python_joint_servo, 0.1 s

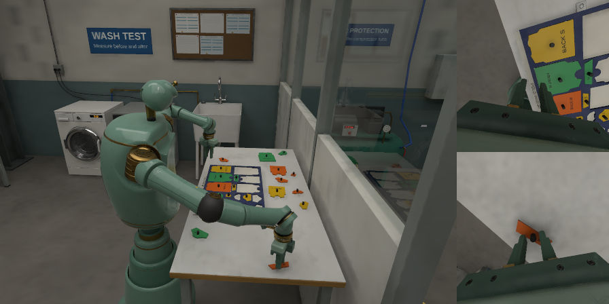R joints 82 39 -98 60 112 -83 79, 569 -346 14, 0 0 -100, 55 84 0, 26. L joints 82 100 -90 128 111 -94 -68, 291 447 125, 0 1 -100, 82 -57 -1, 26. Torso joints 367. Base. Camera 314 -1167 827, 6 92 -39, 100 -6 1
right.servo_j([1.424, 0.688, -1.711, 1.046, 1.963, -1.441, 1.370])
right.gripper.move(0.026)
left.servo_j([1.439, 1.748, -1.572, 2.236, 1.946, -1.642, -1.180])
left.gripper.move(0.026)
torso.move(0.367)
base.move(0.000, 0.000, 0.000)

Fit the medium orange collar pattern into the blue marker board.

right.servo_j([1.423, 0.685, -1.711, 1.042, 1.964, -1.442, 1.368])
right.gripper.move(0.000)
